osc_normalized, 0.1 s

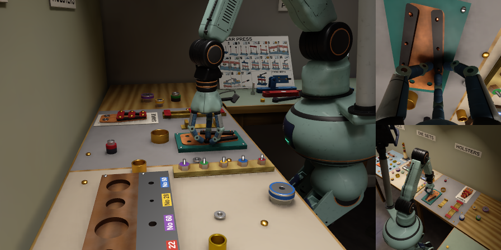R 331 210 30, -2 -2 -100, 9 100 -2, 22, tips 0 -20 146, 17 10 146, -15 8 145. Base. Camera 271 1074 379, 13 -93 -33, -99 -13 0

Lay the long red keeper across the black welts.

[0.000, 0.000, 0.000, 0.000, 0.000, 0.000, 0.61, 0.000, 0.000, 0.000, 0.000, 0.000, 0.000, 0.000, 0.000, 0.000, 0.000, 0.000, 0.000]
